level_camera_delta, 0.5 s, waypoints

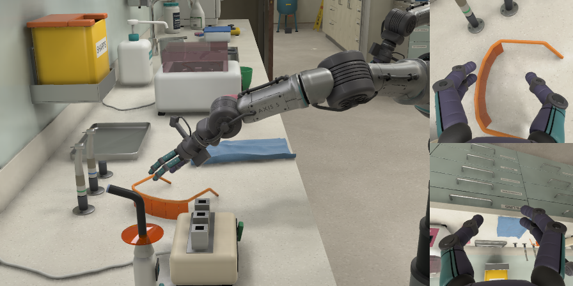R 405 332 1403, -43 90 -10, 27 2 -96, 40, tips 0 -26 96, 8 26 96, -8 25 97. L -108 397 967, -70 69 19, 46 23 86, 54, tips 0 33 96, 8 -32 97, -8 -32 97. Camera 474, -1 33 94, 100 2 0

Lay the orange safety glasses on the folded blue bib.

R500500500500500500499t500499500i500500500m500500500 L494501465497500501501t500500500i500501500m500501500
